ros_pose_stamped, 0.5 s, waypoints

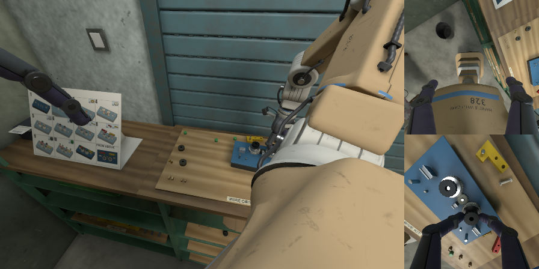R 109 -612 91, 0 0 -100, -32 -95 0, 25, tips 0 -21 146, 0 21 147. L 280 -46 437, 0 0 -100, 0 -100 0, 126, tips 0 75 146, 0 -74 147. Base. Head -54 40. Camera 68 -73 545, 44 -62 -65, -81 -58 0
right_pose: {position: {x: 0.1093, y: -0.6119, z: 0.0910}, orientation: {x: -0.987, y: 0.163, z: 0.001, w: 0.001}}
right_gripper: {position: 0.0252}
right_thumb: {thumb_x: 0.0000, thumb_y: -0.0212, thumb_z: 0.1463}
right_index: {index_x: 0.0000, index_y: 0.0206, index_z: 0.1468}
left_pose: {position: {x: 0.2799, y: -0.0459, z: 0.4372}, orientation: {x: -1.000, y: 0.000, z: 0.001, w: 0.001}}
left_gripper: {position: 0.1261}
left_thumb: {thumb_x: 0.0000, thumb_y: 0.0746, thumb_z: 0.1460}
left_index: {index_x: 0.0000, index_y: -0.0740, index_z: 0.1466}
base: {forward: 0.0000, left: 0.0000, turn_left: 0.000}
head: {pan: -0.948, tilt: 0.700}

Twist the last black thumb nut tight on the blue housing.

right_pose: {position: {x: 0.1086, y: -0.6124, z: 0.0909}, orientation: {x: -0.953, y: 0.303, z: -0.001, w: -0.001}}
right_gripper: {position: 0.0071}
right_thumb: {thumb_x: 0.0000, thumb_y: -0.0073, thumb_z: 0.1410}
right_index: {index_x: 0.0000, index_y: 0.0007, index_z: 0.1395}
left_pose: {position: {x: 0.2801, y: -0.0462, z: 0.4373}, orientation: {x: -1.000, y: 0.000, z: 0.001, w: 0.001}}
base: {forward: -0.0001, left: 0.0000, turn_left: 0.000}
head: {pan: -0.947, tilt: 0.700}
